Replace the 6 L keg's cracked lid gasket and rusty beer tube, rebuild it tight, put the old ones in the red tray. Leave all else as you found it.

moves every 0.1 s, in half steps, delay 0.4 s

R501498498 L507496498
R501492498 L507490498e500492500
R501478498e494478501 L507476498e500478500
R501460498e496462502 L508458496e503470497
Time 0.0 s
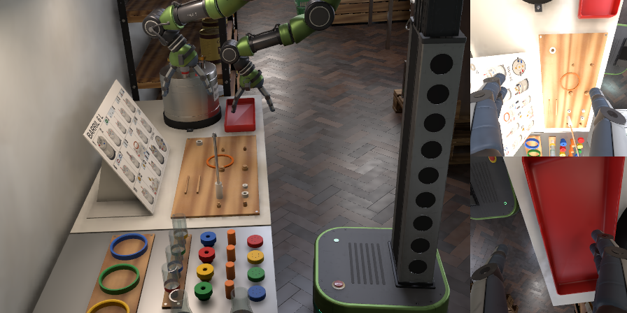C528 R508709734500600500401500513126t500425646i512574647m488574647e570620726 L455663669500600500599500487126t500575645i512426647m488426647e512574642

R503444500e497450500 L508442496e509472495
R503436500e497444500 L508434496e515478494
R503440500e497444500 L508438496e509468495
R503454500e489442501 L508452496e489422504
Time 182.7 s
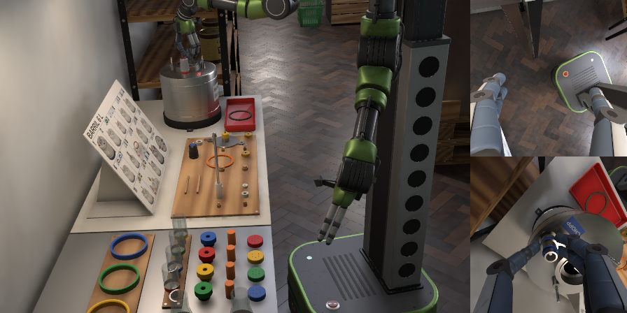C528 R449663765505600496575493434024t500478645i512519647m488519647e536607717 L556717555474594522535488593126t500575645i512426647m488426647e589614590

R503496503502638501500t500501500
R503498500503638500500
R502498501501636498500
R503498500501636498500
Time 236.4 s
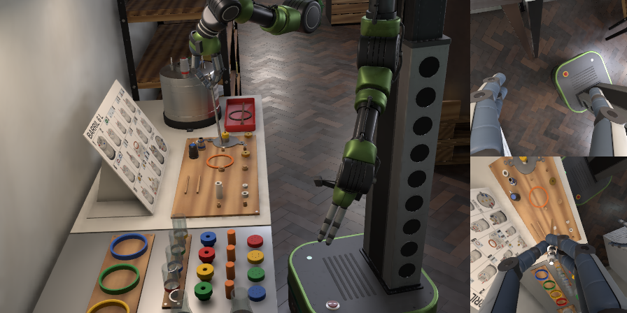C528 R476640629503600498593496463000t500493645i512504646m488504646e550611682 L556717555474594522535488593126t500575645i512426647m488426647e589614590

R472448627503508500500
R468440621501510498500
R465434616500510500500
R462428613502510501500
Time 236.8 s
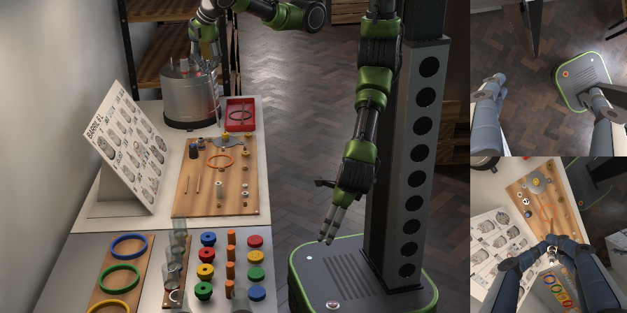C528 R474635651503600498592496461000t500493645i512504646m488504646e554613690 L556717555474594522535488593126t500575645i512426647m488426647e589614590

R460426612502510501500
R460426612502510501500
R462426613500510500500
R464428615502512501500
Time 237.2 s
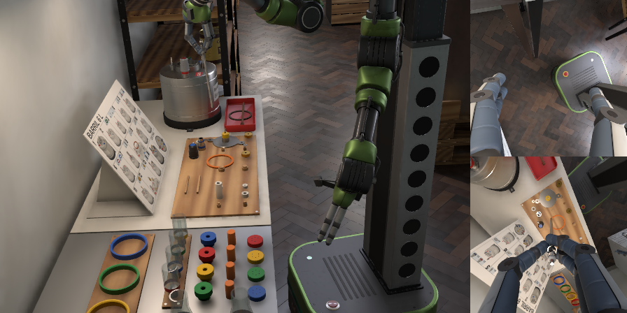C528 R469627668504600498590496457000t500493645i512504646m488504646e552613692 L556717555474594522535488593126t500575645i512426647m488426647e589614590

R467432617502514501500
R471442621503518500500
R480450626503520500500
R489462630502526501500
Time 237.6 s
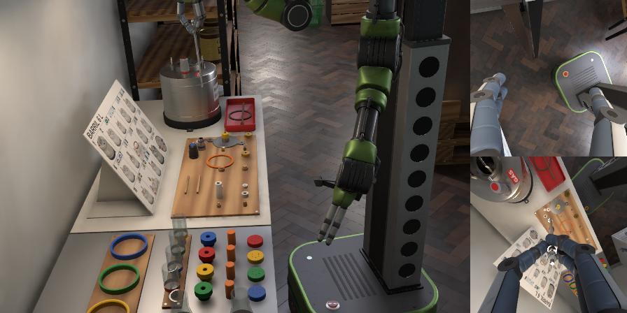C528 R461613688503600497587496451000t500493645i512504646m488504646e541610695 L556717555474594522535488593126t500575645i512426647m488426647e589614590

R497474634503530503500
R501484638503534503500
R499492638505536504500
R493498639505536504500
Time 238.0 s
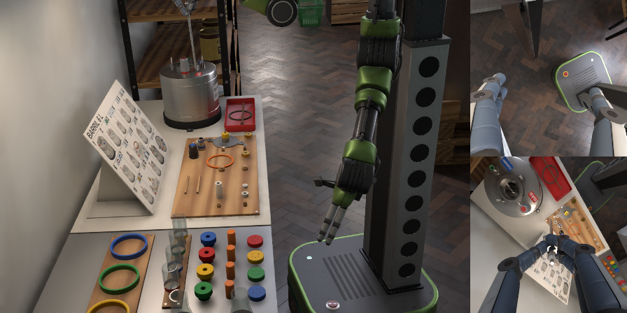C528 R457605708503600498581496442000t500493645i512504646m488504646e533607700 L556717555474594522535488593126t500575645i512426647m488426647e589614590

R483506635505536504500
R470512633505538504500
R461518628506538502500
R457520617506536502500
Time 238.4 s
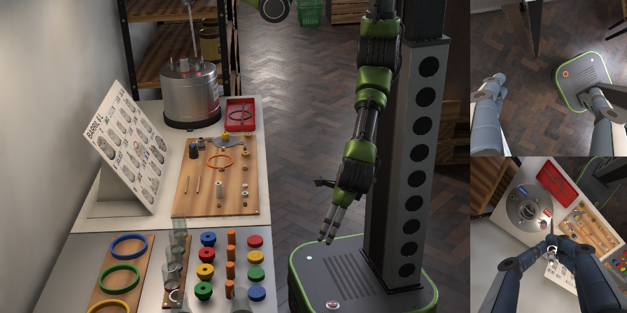C528 R456603731501600499568498427000t500493645i512504646m488504646e530606707 L556717555474594522535488593126t500575645i512426647m488426647e589614590

R457522604504532501500
R461526587503528503500
R469528570503522503500
R479530548503516503500
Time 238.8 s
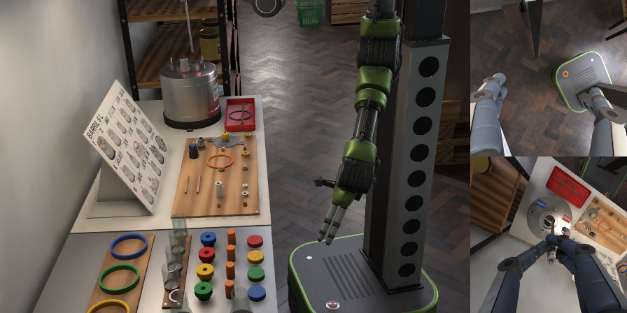C528 R450606752500600501551501414000t500493645i512504646m488504646e525602715 L556717555474594522535488593126t500575645i512426647m488426647e589614590

R489532530
R494526513
R499516504502502501500
hold
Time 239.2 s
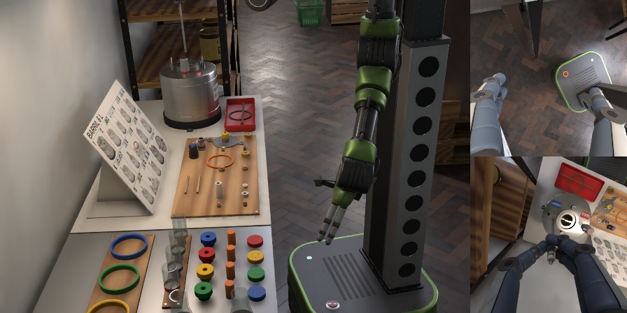C528 R444611765499600502539502408000t500493645i512504646m488504646e520599720 L556717555474594522535488593126t500575645i512426647m488426647e589614590

R503502500
hold
hold
hold
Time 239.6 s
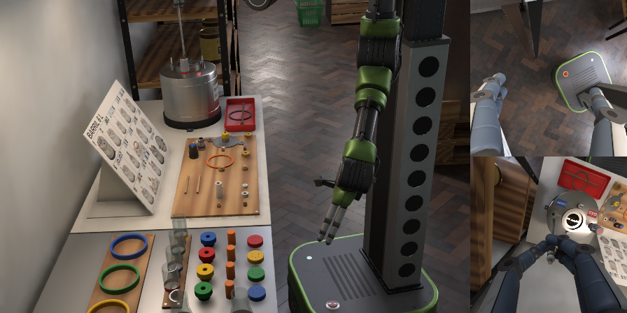C528 R443614766499600503537503407000t500493645i512504646m488504646e521599720 L556717555474594522535488593126t500575645i512426647m488426647e589614590

hold
hold
R503498497
R504498495
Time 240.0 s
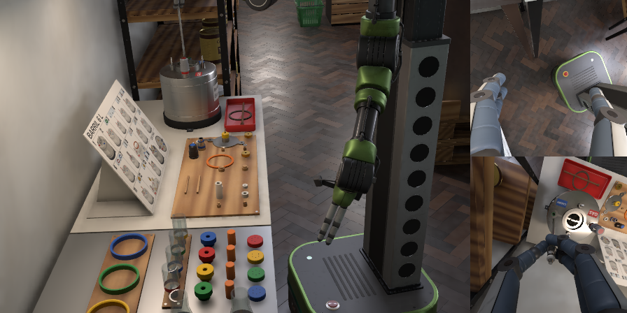C528 R443615767499600503537503407000t500493645i512504646m488504646e521599720 L556717555474594522535488593126t500575645i512426647m488426647e589614590

hold
hold
hold
hold
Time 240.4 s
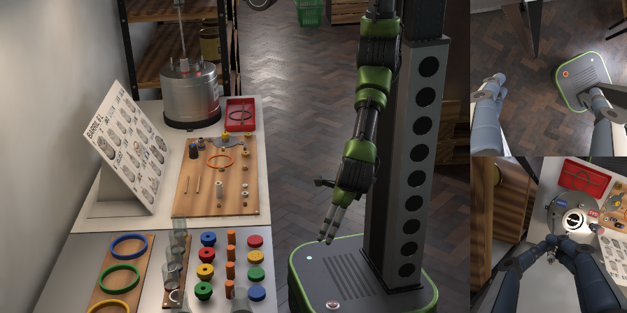C528 R443615766499600503537503407000t500493645i512504646m488504646e521599720 L556717555474594522535488593126t500575645i512426647m488426647e589614590

hold
hold
hold
hold
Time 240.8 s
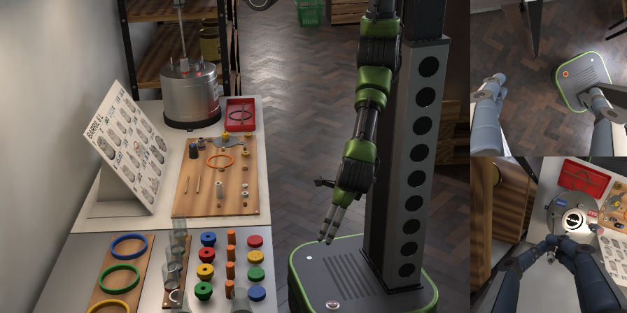C528 R443615766499600503537503407000t500493645i512504646m488504646e521599719 L556717555474594522535488593126t500575645i512426647m488426647e589614590

hold
R501498498
R500498497
R497498497
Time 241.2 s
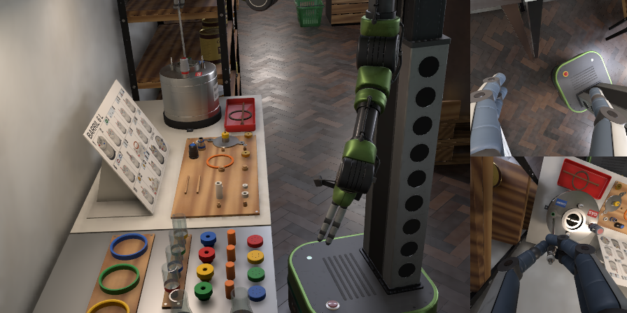C528 R443615766499600503537503407000t500493645i512504646m488504646e521599719 L556717555474594522535488593126t500575645i512426647m488426647e589614590

R497498497
R495498496
R497498497
R497498497
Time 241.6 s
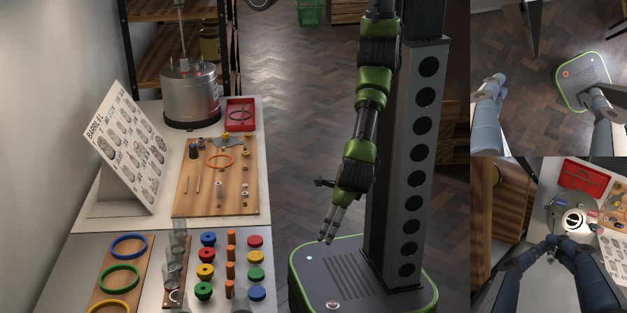C528 R443615766499600503537503407000t500493645i512504646m488504646e521599719 L556717555474594522535488593126t500575645i512426647m488426647e589614590

R498498499
R498498499
R498498499
R498498499
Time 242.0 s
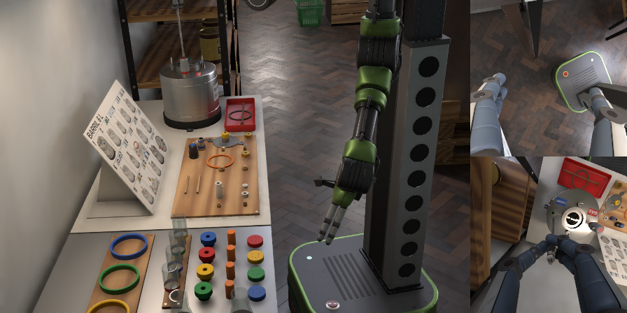C528 R442615766499600503537503407000t500493645i512504646m488504646e520599719 L556717555474594522535488593126t500575645i512426647m488426647e589614590

hold
R501498498
hold
hold
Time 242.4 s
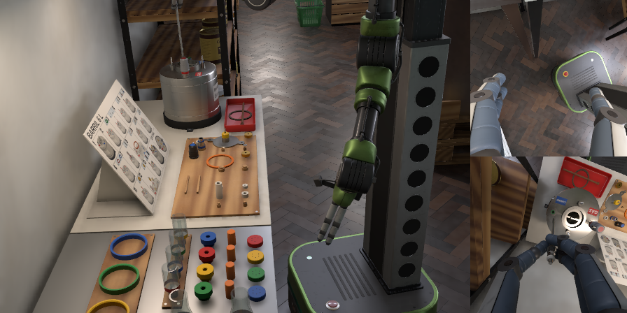C528 R441615765499600503537503407000t500493645i512504646m488504646e520599719 L556717555474594522535488593126t500575645i512426647m488426647e589614590

hold
hold
hold
hold
hold
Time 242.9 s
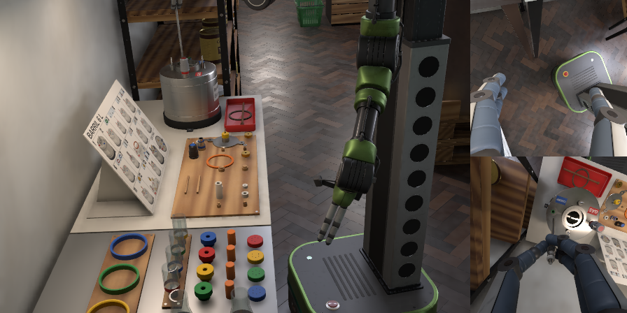C528 R441615765499600503537503407000t500493645i512504646m488504646e520599719 L556717555474594522535488593126t500575645i512426647m488426647e589614590

hold
R504498501
R510498503
R515498504
R518500507
R521500506
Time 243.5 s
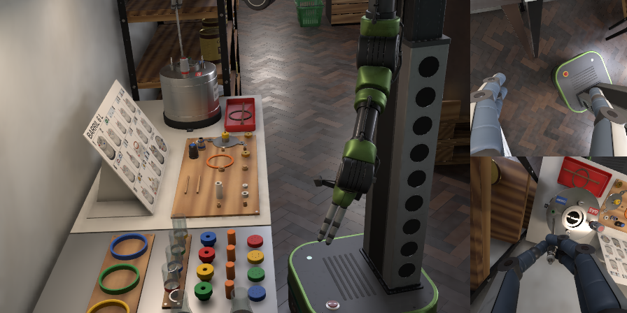C528 R441615765499600503537503407000t500493645i512504646m488504646e520599719 L556717555474594522535488593126t500575645i512426647m488426647e589614590

R522500508
R522500508
R519498508
R518498507
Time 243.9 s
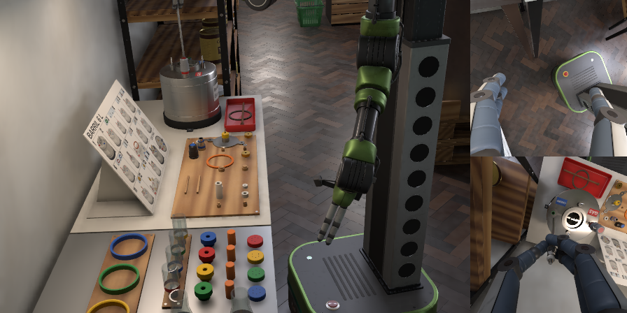C528 R443615766499600503537503407000t500493645i512504646m488504646e521600720 L556717555474594522535488593126t500575645i512426647m488426647e589614590

R513498506
R510498503
R507500501
hold
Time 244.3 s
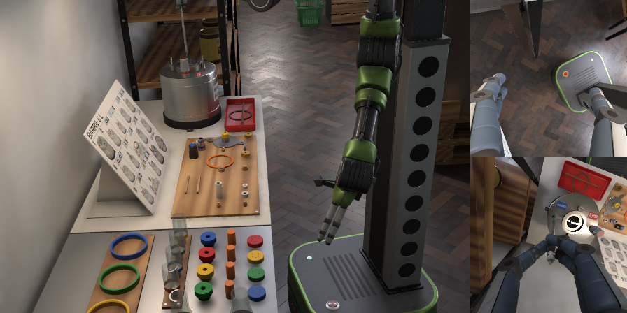C528 R446615767499600503537503407000t500493645i512504646m488504646e523601720 L556717555474594522535488593126t500575645i512426647m488426647e589614590

R503502500
R503502500
R503504500
R503504500
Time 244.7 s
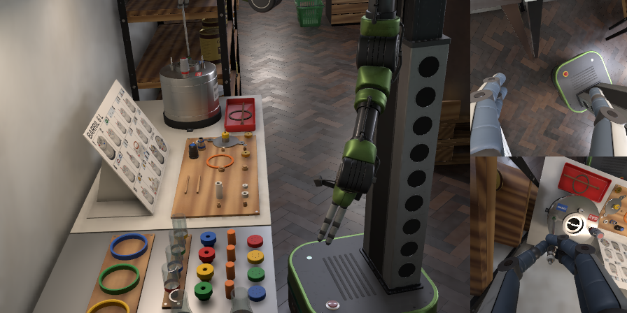C528 R447615768499600503537503407000t500493645i512504646m488504646e524601720 L556717555474594522535488593126t500575645i512426647m488426647e589614590

R503504500
R503504500
R503506500
R503506500
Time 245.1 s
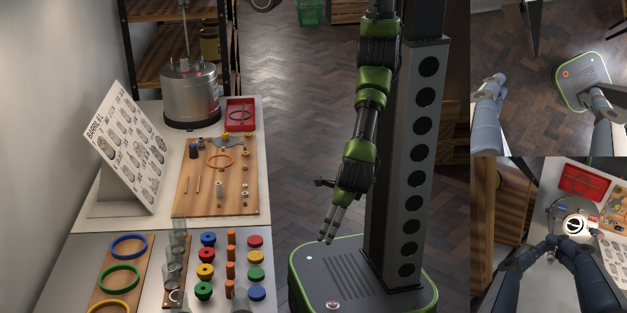C528 R447616768499600503537503407000t500493645i512504646m488504646e524601720 L556717555474594522535488593126t500575645i512426647m488426647e589614590

R503508500
R503506500
hold
hold
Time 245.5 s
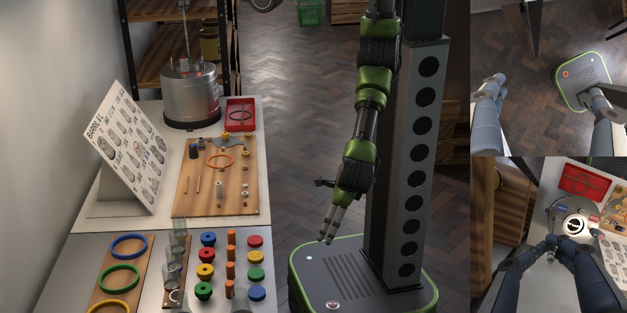C528 R447617768499600503537503407000t500493645i512504646m488504646e525601720 L556717555474594522535488593126t500575645i512426647m488426647e589614590

R501500498
hold
hold
hold
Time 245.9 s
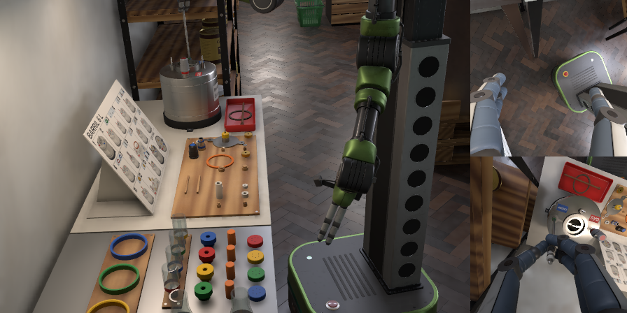C528 R447618768499600503537503407000t500493645i512504646m488504646e525602719 L556717555474594522535488593126t500575645i512426647m488426647e589614590

R504504498
R505512497
R508524493
R509536492
R509550492
R508562493
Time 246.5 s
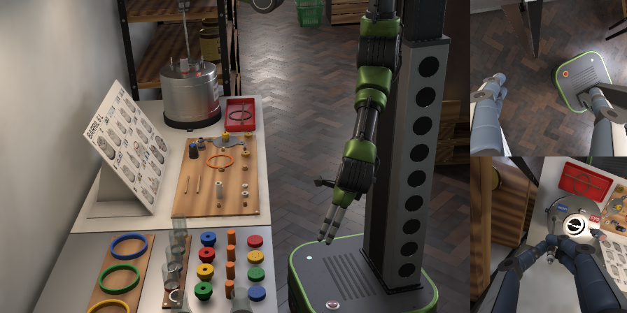C528 R447619768499600503537503407000t500493645i512504646m488504646e525602719 L556717555474594522535488593126t500575645i512426647m488426647e589614590

R505568494
R505574497
R504576498
R503578500
